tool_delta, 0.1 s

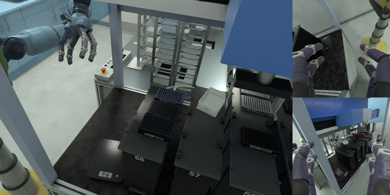R -416 252 254, 87 7 49, 47 18 -86, 202, tips 29 -117 235, 29 116 235, -29 116 235, -29 -116 235. L -354 560 943, -4 68 -73, -83 39 40, 143, tips 30 84 235, 29 -84 235, -29 -84 235, -29 84 235. Camera 902, 3 66 75, 100 -5 0

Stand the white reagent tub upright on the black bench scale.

R500500500500500500500 L469481534511508491501t500500500i500500500m500500500r500500500
